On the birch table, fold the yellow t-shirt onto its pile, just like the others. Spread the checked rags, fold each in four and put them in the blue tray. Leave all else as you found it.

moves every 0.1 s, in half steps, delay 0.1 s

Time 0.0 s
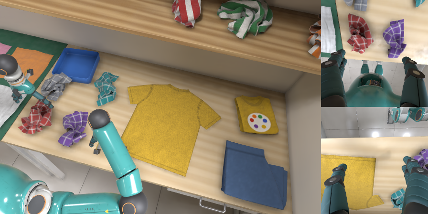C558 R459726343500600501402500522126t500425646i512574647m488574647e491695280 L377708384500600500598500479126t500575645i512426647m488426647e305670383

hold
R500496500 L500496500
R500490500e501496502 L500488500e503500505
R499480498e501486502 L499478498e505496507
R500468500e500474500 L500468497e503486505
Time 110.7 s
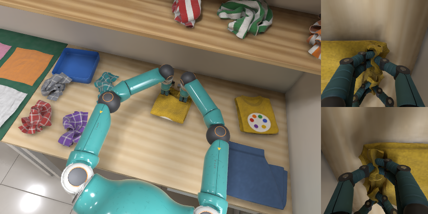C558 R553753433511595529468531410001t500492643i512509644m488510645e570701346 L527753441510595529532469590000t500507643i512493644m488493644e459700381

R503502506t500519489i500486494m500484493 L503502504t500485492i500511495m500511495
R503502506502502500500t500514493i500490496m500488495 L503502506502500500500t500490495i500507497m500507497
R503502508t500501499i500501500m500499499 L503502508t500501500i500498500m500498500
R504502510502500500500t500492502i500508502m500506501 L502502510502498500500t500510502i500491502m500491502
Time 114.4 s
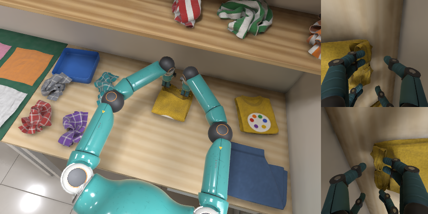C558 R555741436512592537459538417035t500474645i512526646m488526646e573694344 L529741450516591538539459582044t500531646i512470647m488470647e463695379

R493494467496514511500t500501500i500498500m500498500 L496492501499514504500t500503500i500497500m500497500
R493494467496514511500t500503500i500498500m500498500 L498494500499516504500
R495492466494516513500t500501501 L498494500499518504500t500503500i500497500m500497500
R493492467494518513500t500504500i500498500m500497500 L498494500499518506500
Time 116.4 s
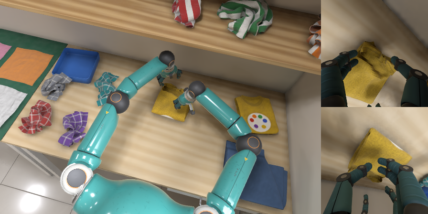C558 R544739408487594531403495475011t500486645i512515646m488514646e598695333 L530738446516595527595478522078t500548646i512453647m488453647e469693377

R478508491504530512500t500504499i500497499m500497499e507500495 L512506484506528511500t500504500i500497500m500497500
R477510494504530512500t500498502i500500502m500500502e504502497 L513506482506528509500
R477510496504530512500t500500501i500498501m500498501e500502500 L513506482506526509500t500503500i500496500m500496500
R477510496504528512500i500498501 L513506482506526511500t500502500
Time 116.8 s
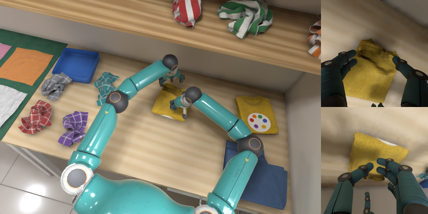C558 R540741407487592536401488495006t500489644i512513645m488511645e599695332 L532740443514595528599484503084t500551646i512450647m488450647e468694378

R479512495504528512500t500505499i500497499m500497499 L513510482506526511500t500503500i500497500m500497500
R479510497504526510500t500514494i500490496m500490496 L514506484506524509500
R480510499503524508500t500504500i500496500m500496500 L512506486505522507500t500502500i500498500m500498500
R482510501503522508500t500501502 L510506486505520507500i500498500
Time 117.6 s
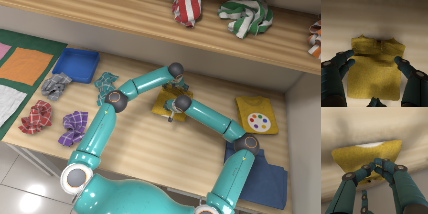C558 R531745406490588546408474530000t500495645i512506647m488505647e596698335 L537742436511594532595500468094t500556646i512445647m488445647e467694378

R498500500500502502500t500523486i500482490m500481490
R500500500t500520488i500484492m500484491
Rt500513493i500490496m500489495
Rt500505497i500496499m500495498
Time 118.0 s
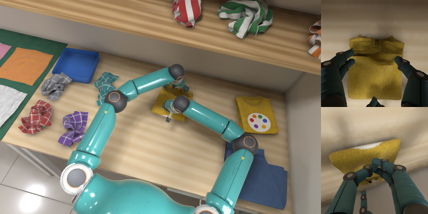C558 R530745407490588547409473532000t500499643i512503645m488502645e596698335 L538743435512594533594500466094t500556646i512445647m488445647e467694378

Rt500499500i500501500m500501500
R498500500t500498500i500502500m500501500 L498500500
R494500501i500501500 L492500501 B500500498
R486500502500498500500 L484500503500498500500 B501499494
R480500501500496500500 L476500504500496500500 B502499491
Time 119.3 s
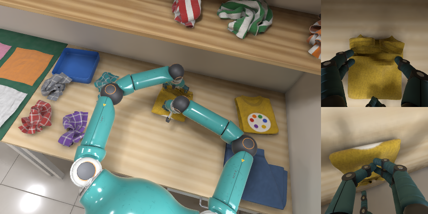C558 R531745407491588547409473533000t500496644i512505646m488504646e594698333 L538743435512594533594500466094t500557646i512445647m488445647e461692388

R443500505500490500500 L436500509498490501500 B504497477
R445500506500492500500 L436500508498492501500 B505497477
R447500506502492499500 L437500507500492500500 B505497478
R449500504502490499500 L439500507500490500500 B504497478
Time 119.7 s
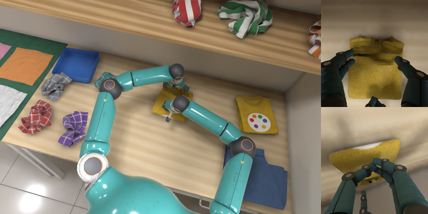C558 R530746407491588547409473533000t500496644i512504646m488504646e592698331 L538743435512594532594500466094t500557646i512445647m488445647e460691393

R453500504501492502500 L443500507500492500500 B504497479
R455498504501492502500 L447498507500492500500 B503497481
R459500505500492500500t500501500 L452500508500492500500 B503497483
R463500504500494500500 L457500506500494500500 B503498484
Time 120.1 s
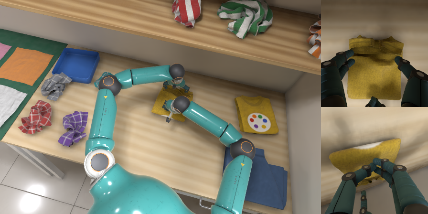C558 R531745407490588547409473532000t500496644i512504646m488504646e592699329 L538743435512594533594500466094t500557646i512445647m488445647e459691396

R469500504500496500500 L465500504500496500500 B503498486
R476500504500496500500 L471500504498496501500 B502499489
R483500501500496500500 L477500503 B501499492
R487500501 L486500502500498500500 B501499495
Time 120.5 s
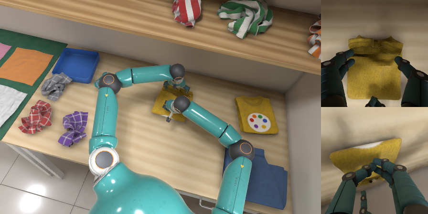C558 R531746407491588547409473532000t500496644i512505646m488504646e591699328 L538743435512594532594500466094t500557646i512445647m488445647e459690398

R494500501
hold
R500500500
hold
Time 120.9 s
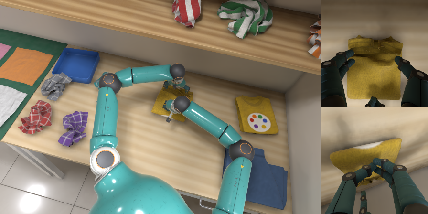C558 R531746407491588547409473533000t500496644i512505646m488504646e591699328 L539743435512594532594500466094t500557646i512445647m488445647e459690398

hold
R501508502 L501500502
R501516506 L503500505501500502500
R502524508i500499500 L505500506
R500526509 L506500508501500502500
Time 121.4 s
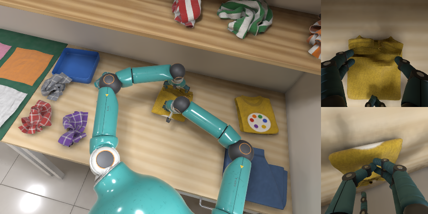C558 R531748407491588547409473533000t500496644i512505646m488504646e590701328 L539743436511594532594501466094t500557646i512445647m488445647e460691398

R500528509 L506500508502500504500
R501528511m500499500 L506500508
R502524510t500511495i500491496m500491496 L505500506501500502500
R501518506499500503500t500521487i500483491m500483491 L503500505
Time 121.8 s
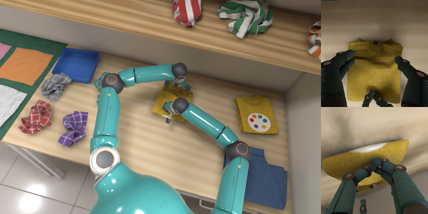C558 R531754410491588547409473533000t500496644i512504646m488504646e589704329 L540743438509594533594503466094t500557646i512445647m488445647e463691398

R501510502t500526483i500480488m500479488 L502500504
R500504500500500500500
hold
Rt500521485
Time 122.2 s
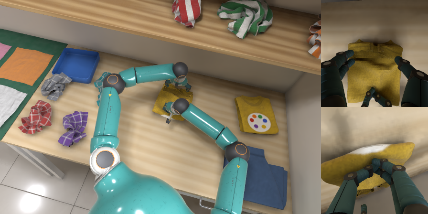C558 R532756410490588547410472533000t500502642i512502644m488501645e589705329 L540743438509594533594503466094t500557646i512445647m488445647e463691398

Ri500482490
hold
R501502502
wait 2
R498502501
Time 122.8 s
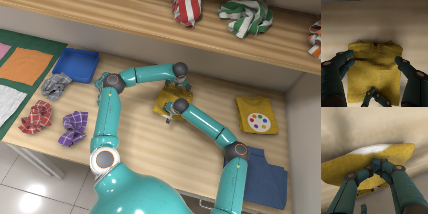C558 R532756410490588547410472533000t500502642i512502644m488501645e589705329 L540743438509594533594503466094t500557646i512445647m488445647e463691398

hold
R501504502
R501504502
R499502498
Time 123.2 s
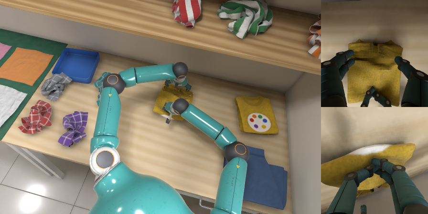C558 R532756411490588547410473533000t500502642i512501644m488501645e589706329 L540743438509594533594503466094t500557646i512445647m488445647e463691398

R497502495
R497502493
R496504491
R495502489
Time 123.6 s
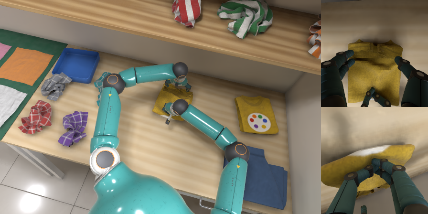C558 R531757409490588547410472533000t500502642i512501644m488501645e589706329 L540743438509594533594503466094t500557646i512445647m488445647e463691398

R494502487
R494502487
R496504486
R495502485
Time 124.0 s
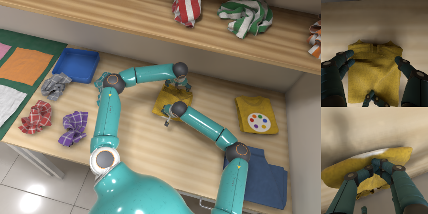C558 R530757406490588547410472533000t500502642i512501644m488501645e590706329 L540743438509594533594503466094t500557646i512445647m488445647e463691398

R495502485
R496502486
R494504487
R494502487
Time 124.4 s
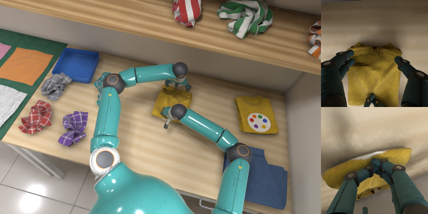C558 R529757403490588547410472533000t500502642i512501644m488501645e591706328 L540743438509594533594503466094t500557646i512445647m488445647e463691398

R495502489
R497502493
R497504495
R498502496
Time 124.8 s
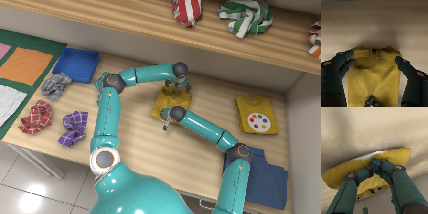C558 R528758402490588547410472533000t500502642i512501644m488501645e592706328 L540743438509594533594503466094t500557646i512445647m488445647e463691398

R499502498
hold
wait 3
L503504512501502502500i500499500m500499500
L505510526499506503500t500501500i500498500m500498500
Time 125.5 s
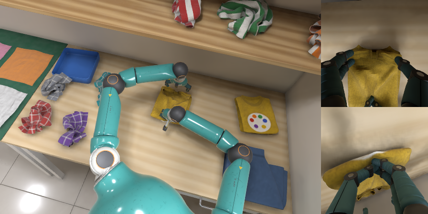C558 R528758401490588547410472533000t500502642i512501644m488501645e592706328 L541743439509594534594504465094t500556646i512445647m488445647e464691398

R500504500 L505518535498510501500
L506522537500510500500
L506528528500508500500
L504530518500506500500
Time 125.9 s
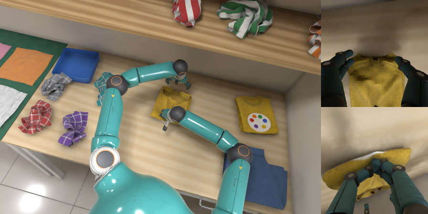C558 R528758401490588547410472533000t500502642i512501644m488501645e592706328 L542748446510594532591504459097t500557646i512444647m488444647e467694398

L502534508
L498536501
L497534495
L499526494
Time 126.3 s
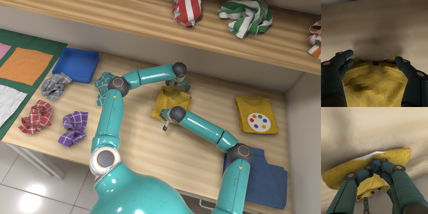C558 R528758401490588547410472533000t500502642i512501644m488501645e592706328 L542755447511594532591504458097t500557646i512443647m488443647e467697399

L500516496
hold
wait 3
L501502502
L501504502
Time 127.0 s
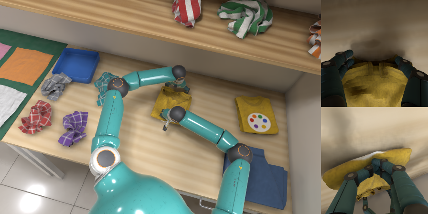C558 R528758401490588547410472533000t500502642i512501644m488501645e592706328 L542757446511594532591504458097t500557646i512443647m488443647e467698399

L501506502
L499506503
L499506503
L501506502
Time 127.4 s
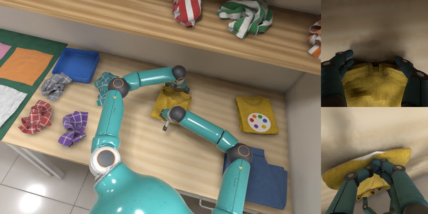C558 R528758401490588547410472533000t500502642i512501644m488501645e592706328 L542758447511594532591504458097t500557646i512443647m488443647e467699399

hold
L501504502
L501506502
hold
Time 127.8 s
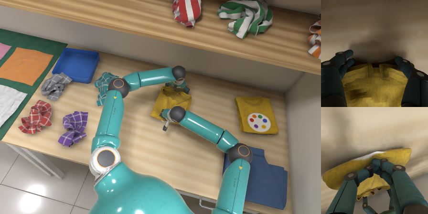C558 R528758401490588547410472533000t500502642i512501644m488501645e592706328 L542759447511594532591504458097t500557646i512443647m488443647e467700399

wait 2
L499504503
R500502500
Lt500501500
Lm500500499
R499502498 L501506502t500501499
R498502496
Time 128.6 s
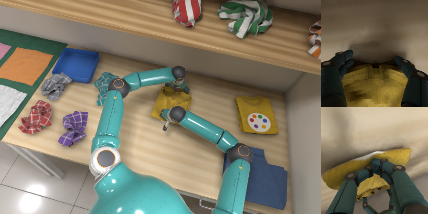C558 R528758401490588547410472533000t500502642i512501644m488501645e592706328 L542759447511594532591503458097t500558645i512443647m488443646e467700399

R498504496 L500504500
R497504495
R496504491
R496504491 L501504502t500500501
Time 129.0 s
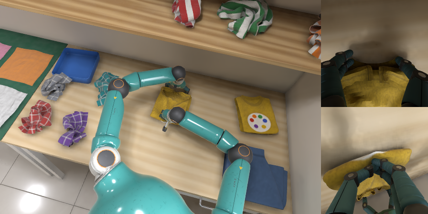C558 R527758400490588547410472533000t500502642i512501644m488501645e592706328 L542759447511594532591503458098t500558645i512443647m488443646e467700399

R498506490
R498506490
R497506488 Lm500501501
R495506489 L498506501
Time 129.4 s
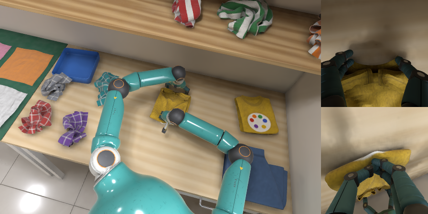C558 R527758398490588547410472533000t500502642i512501644m488501645e593707327 L543759447512594532591503458097t500558645i512443647m488443646e467700399

R496508491 Lm500500501
R496508491
R495508489
R495508489
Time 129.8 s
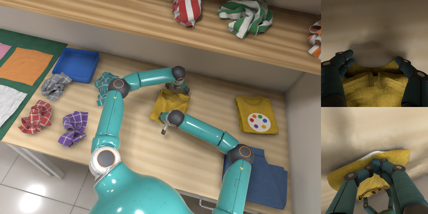C558 R526758397490588547410472533000t500502642i512501644m488501645e593707327 L542759447511594532591503458097t500558646i512443647m488444647e467700399

R496508491
R497508493 Lm500499499
hold
hold
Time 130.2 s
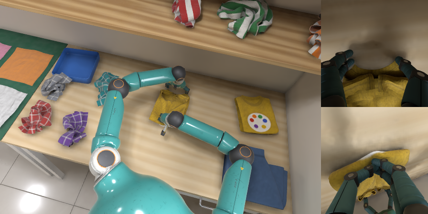C558 R525758395490587547410472533000t500502642i512501644m488501645e593707327 L542759447512594532591503458097t500558646i512443647m488443646e467700399

hold
R498506496 L501492502
L500480500
L502470499503500501500
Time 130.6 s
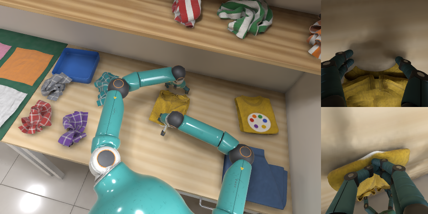C558 R525758395490588547410472533000t500502642i512501644m488501645e593707327 L542758447511594532591503458098t500558646i512443647m488443646e467700399

L499470498t500499500m500501501
R501504497 L498470496
L500474496m500502500
R499504498 L499480494t500496500i500503500m500504500
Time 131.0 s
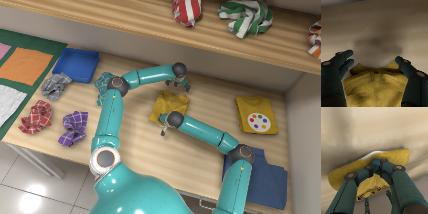C558 R525758395490588547410472533000t500502642i512501644m488501645e594707327 L542751446511594533591504458097t500557646i512443647m488444647e467696399

L498484492t500499500i500501500m500501500
L498488490t500497500i500503500m500502500
L497492488t500501500i500499500m500501500
L493494479500496500500t500498500i500503500m500503500
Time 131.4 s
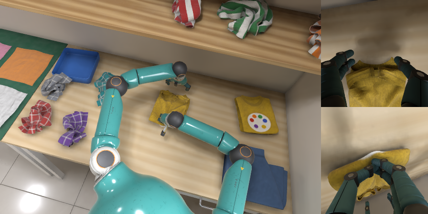C558 R525758395490588547410472533000t500502642i512501644m488501645e594707327 L542748444511594533591504458092t500555646i512445647m488446647e465695399

R499502498 L489494467500494500500i500502500m500501500
L489496457500492500500t500496500i500503500m500503500
L486498451500492500500t500499500m500501500
L486498451500492500500t500497500i500503500m500503500
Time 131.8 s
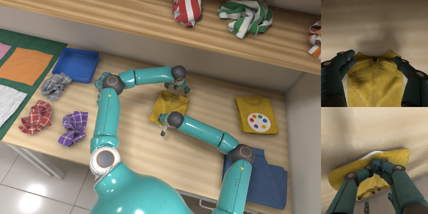C558 R525758394490588547410472533000t500502642i512501644m488501645e594707327 L539747435509594534593504463087t500553646i512448647m488448647e461693398

R500504500 L485498454500492500500t500501500i500501500m500499500
L489502461t500501500m500499500
R502502499 L490506469498498501500t500501500m500499500
L490512474
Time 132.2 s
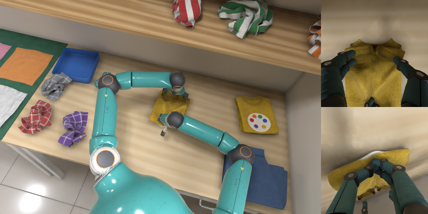C558 R525758394490588547410472533000t500502642i512501644m488501645e594707327 L536748427508594534594504466087t500553646i512449647m488448647e457692398

L491518476
R500504500 L493524479
L494526483
R500502500 L495522489
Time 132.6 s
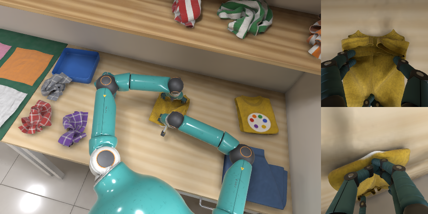C558 R525758394490588547410472533000t500502642i512501644m488501645e594707327 L535752422508594534594504466087t500553646i512449647m488448647e455694398

L497518495e501502502
L502512504e501500502
L505510511e505500502
L506508517
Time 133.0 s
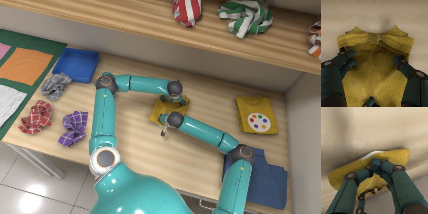C558 R525758394490588547410472533000t500502642i512501644m488501645e594707327 L535756422508594533594504466087t500553646i512449647m488448647e456694398

L507504521
L507504521
L507502521
L508500523
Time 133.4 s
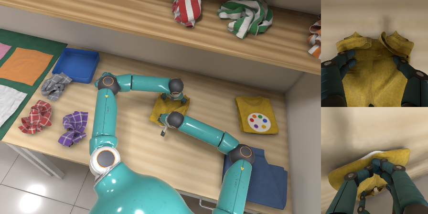C558 R525758394490588547410472533000t500502642i512501644m488501645e594707327 L536756427508594533594504466087t500553646i512449647m488448647e458695399

L509500524
L510500526
L510500526
L508500527
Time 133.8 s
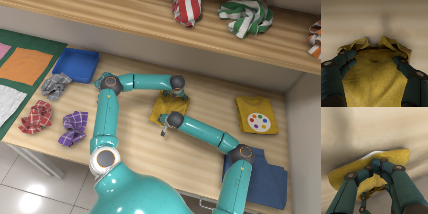C558 R525758394490588547410472533000t500502642i512501644m488501645e594707327 L538756432508594533594504466087t500553646i512449647m488448647e460696399

L509502529
L511502528
L510500526
L509500529
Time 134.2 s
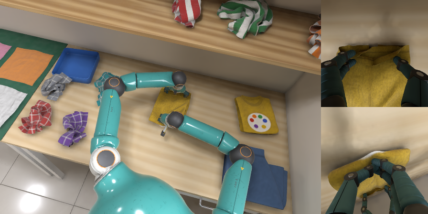C558 R525758394490588547410472533000t500502642i512501644m488501645e594707327 L540756438508594533594504466087t500553646i512449647m488448647e464697399

L510500531
L512502530
L512502530
L511502528
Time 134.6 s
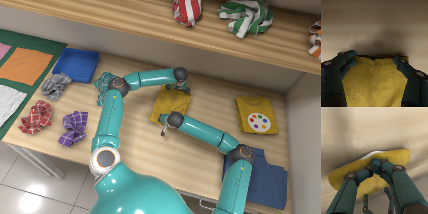C558 R525758394490588547410472533000t500502642i512501644m488501645e594707327 L543756445508594533594504466087t500553646i512449647m488448647e468698399

L507502525
L507502521
L506500517
L504496514
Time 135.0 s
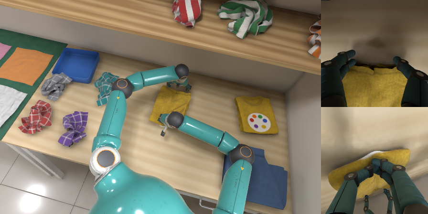C558 R525758394490588547410472533000t500502642i512501644m488501645e594707327 L544757450508594533594504466087t500553646i512449647m488448647e472699398

L505488511
L504480509
L502474508
L501470506
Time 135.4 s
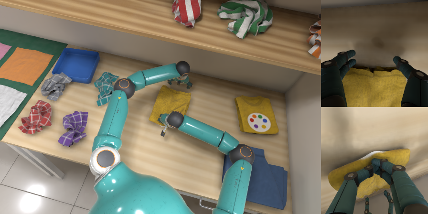C558 R525758394490588547410472533000t500502642i512501644m488501645e594707327 L545753452508594534594504466087t500553646i512449647m488448647e474698398

L502470504
L503472501
L502476499t500499500m500501500
L502478495498500501500t500495500i500503500m500503500
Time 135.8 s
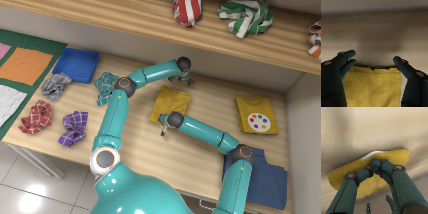C558 R525758394490588547410472533000t500502642i512501644m488501645e594707327 L545747452508594534594504466087t500553646i512449647m488448647e475695398

L499478489t500496500
L498480481496500500500t500495500i500504500m500504500
L496482478495500498500t500488500i500510500m500510500
L497482475495500498500t500498500i500504500m500505500
